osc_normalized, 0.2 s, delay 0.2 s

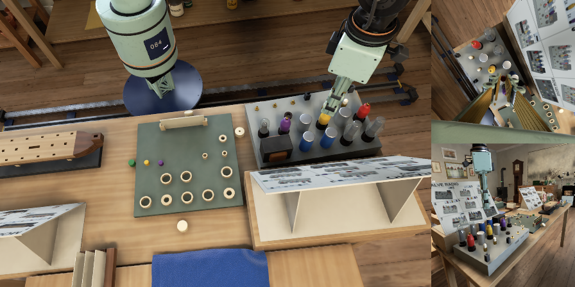R 959 35 238, -1 -2 -100, 30 -95 1, 14. Base. Camera 1109 -458 880, -39 27 -88, 68 73 -8

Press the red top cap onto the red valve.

[0.088, 0.275, -0.049, 0.009, 0.005, 0.072, 1.00, 0.000, 0.000, 0.000]
